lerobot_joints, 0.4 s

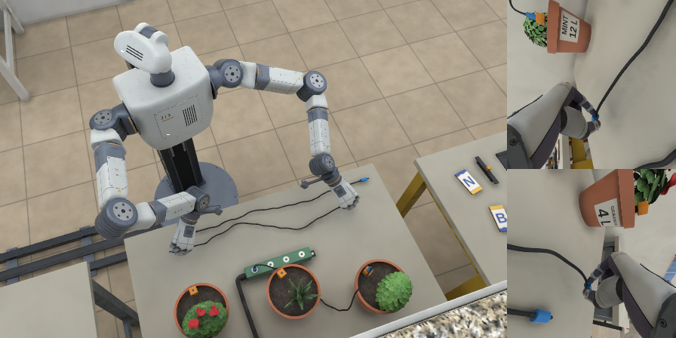R joints 96 20 -132 118 58 -103 118, 429 -214 52, -18 -56 -81, 92 -39 7, 2, tips 15 35 124, 16 59 125, 6 45 63, -10 43 56, -22 41 51. L joints 41 61 -57 96 18 -55 24, 612 442 45, 19 55 -81, -97 26 -5, 3, tips 15 -33 124, 16 -58 126, 7 -45 63, -10 -42 56, -22 -42 51. Torso joints 672. Base. Camera 1007 -219 1540, -42 24 -87, 52 86 -1
{"right_j1.pos": 95.8, "right_j2.pos": 19.6, "right_j3.pos": -132.2, "right_j4.pos": 118.2, "right_j5.pos": 58.3, "right_j6.pos": -102.8, "right_j7.pos": 117.7, "right_grip.pos": 2, "right_thumb_x.pos": 15.1, "right_thumb_y.pos": 34.9, "right_thumb_z.pos": 123.5, "right_index_x.pos": 15.8, "right_index_y.pos": 58.9, "right_index_z.pos": 124.9, "right_middle_x.pos": 6.3, "right_middle_y.pos": 44.6, "right_middle_z.pos": 62.8, "right_ring_x.pos": -9.9, "right_ring_y.pos": 42.8, "right_ring_z.pos": 56.1, "right_little_x.pos": -21.7, "right_little_y.pos": 41.4, "right_little_z.pos": 50.8, "left_j1.pos": 40.8, "left_j2.pos": 61.1, "left_j3.pos": -56.8, "left_j4.pos": 96.1, "left_j5.pos": 18.1, "left_j6.pos": -54.6, "left_j7.pos": 23.9, "left_grip.pos": 3, "left_thumb_x.pos": 14.9, "left_thumb_y.pos": -33.4, "left_thumb_z.pos": 124.4, "left_index_x.pos": 15.6, "left_index_y.pos": -58.2, "left_index_z.pos": 126.3, "left_middle_x.pos": 6.8, "left_middle_y.pos": -45.3, "left_middle_z.pos": 63.1, "left_ring_x.pos": -9.8, "left_ring_y.pos": -41.5, "left_ring_z.pos": 56.4, "left_little_x.pos": -21.8, "left_little_y.pos": -41.5, "left_little_z.pos": 51.3, "t1.pos": 672.1, "forward.pos": 0.0, "left.pos": 0.0, "turn_left.pos": 0.0}

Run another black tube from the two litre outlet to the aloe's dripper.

{"right_j1.pos": 101.2, "right_j2.pos": 24.0, "right_j3.pos": -123.4, "right_j4.pos": 115.7, "right_j5.pos": 58.4, "right_j6.pos": -97.7, "right_j7.pos": 120.1, "right_grip.pos": 0, "right_thumb_x.pos": 18.0, "right_thumb_y.pos": 53.8, "right_thumb_z.pos": 116.6, "right_index_x.pos": 18.8, "right_index_y.pos": 39.8, "right_index_z.pos": 116.9, "right_middle_x.pos": 6.3, "right_middle_y.pos": 44.7, "right_middle_z.pos": 62.8, "right_ring_x.pos": -10.1, "right_ring_y.pos": 43.0, "right_ring_z.pos": 55.9, "right_little_x.pos": -21.1, "right_little_y.pos": 41.0, "right_little_z.pos": 51.2, "left_j1.pos": 44.6, "left_j2.pos": 59.5, "left_j3.pos": -52.3, "left_j4.pos": 96.0, "left_j5.pos": 35.6, "left_j6.pos": -56.1, "left_j7.pos": 24.4, "left_grip.pos": 0, "left_thumb_x.pos": 16.0, "left_thumb_y.pos": -44.7, "left_thumb_z.pos": 121.3, "left_index_x.pos": 17.8, "left_index_y.pos": -46.9, "left_index_z.pos": 122.8, "left_middle_x.pos": 6.8, "left_middle_y.pos": -45.3, "left_middle_z.pos": 63.1, "left_ring_x.pos": -10.8, "left_ring_y.pos": -43.5, "left_ring_z.pos": 55.4, "left_little_x.pos": -21.5, "left_little_y.pos": -41.7, "left_little_z.pos": 51.1, "t1.pos": 672.3, "forward.pos": 0.0, "left.pos": 0.0, "turn_left.pos": 0.0}
